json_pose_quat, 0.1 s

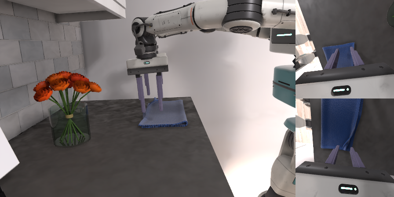R 593 -204 64, -5 0 -100, 100 1 -5, 46. L 588 73 66, -5 0 -100, 100 1 -5, 46. Camera 530 831 276, 9 -97 -23, -100 -8 -6
{"right": {"position": [0.593, -0.204, 0.064], "rotation": [0.018, -0.704, -0.709, 0.018], "gripper": 0.046}, "left": {"position": [0.588, 0.073, 0.066], "rotation": [0.016, -0.702, -0.712, 0.017], "gripper": 0.046}}

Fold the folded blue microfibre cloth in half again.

{"right": {"position": [0.589, -0.206, 0.074], "rotation": [0.013, -0.769, -0.639, 0.016]}, "left": {"position": [0.568, 0.099, 0.082], "rotation": [0.014, -0.726, -0.687, 0.013]}}
